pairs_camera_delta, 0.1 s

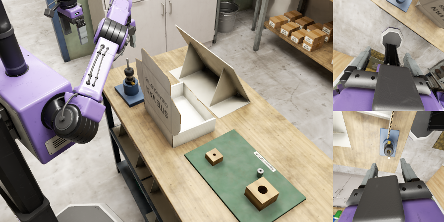R -174 -275 1418, 2 72 70, -65 54 -54, 66. L -345 -286 1236, 2 72 70, 73 47 -50, 94. Base. Camera 1056, -2 -72 -70

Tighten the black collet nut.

done
